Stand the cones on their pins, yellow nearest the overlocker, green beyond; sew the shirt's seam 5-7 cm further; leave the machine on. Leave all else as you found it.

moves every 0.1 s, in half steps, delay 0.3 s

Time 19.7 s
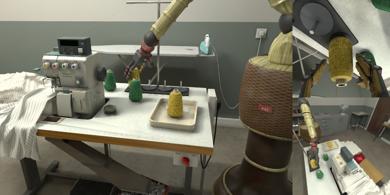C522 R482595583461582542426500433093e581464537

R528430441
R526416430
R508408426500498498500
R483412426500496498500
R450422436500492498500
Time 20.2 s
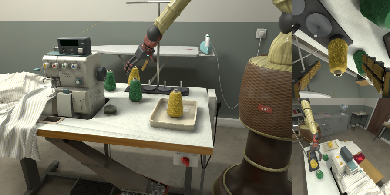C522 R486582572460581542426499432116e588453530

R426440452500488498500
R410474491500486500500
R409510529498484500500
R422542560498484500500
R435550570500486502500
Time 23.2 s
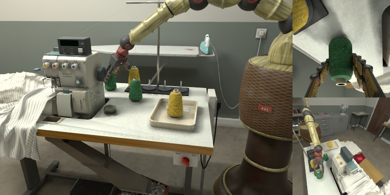C522 R445600583455582535440501420060e565488539

R516384488498502500500
R522388485
R533394479500504500500
R544400471500508500500
R563418461500512498500
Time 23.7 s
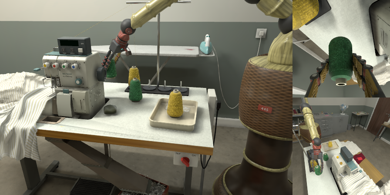C522 R447574581454582535439500420060e571468537

R580444454500514498500
R592480452500516498500
R598510454500518498500
R602528463500520498500
R605534473500520498500
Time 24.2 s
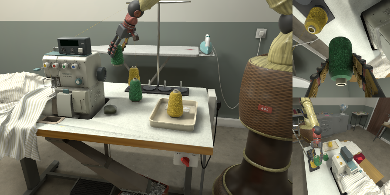C522 R464558571457581539432500426060e584448529

R607532487498518498500
R611532496498518498500
R610530504500518498500
R609530513500518498500
R606528519500518500500
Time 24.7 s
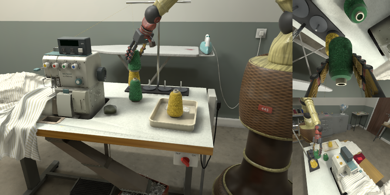C522 R490566565464582545421499438060e595442524

R607528525500518500500
R605528529500518498500
R599526530500516498500
R582520525500512498500
R561514517502510500500
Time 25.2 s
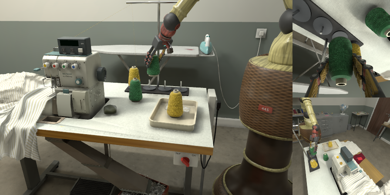C522 R516574570471582550413499451060e606439525

R534504509
hold
hold
hold
R500520502
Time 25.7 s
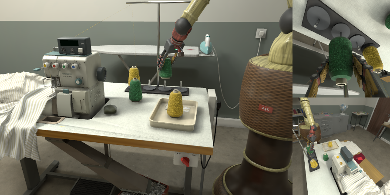C522 R529577574475582552410500457060e611439526

R498546502
R500568502
R500568500500500500500
R504554499
R506538497
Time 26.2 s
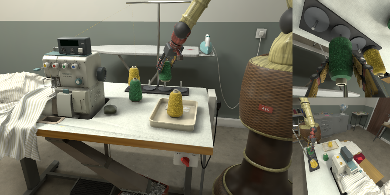C522 R528586574476582552410500457060e607445527

R506516497
hold
hold
R504504499498500500540
R506504499498500500540
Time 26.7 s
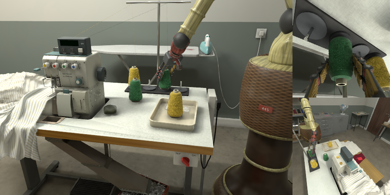C522 R528594574475581553410500457060e604452527

R506502499498500500540
R506502499498500500540
R504494499498500500540
R505490495500500500540
R510472486500500500536
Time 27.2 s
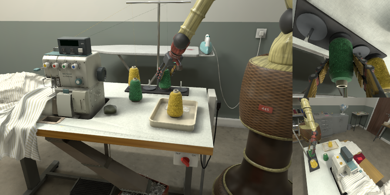C522 R528595574476582552410500457072e603452527

R514452474
R517426461
R515414449500498500500
R493422436498490500500
R467442428496482499500
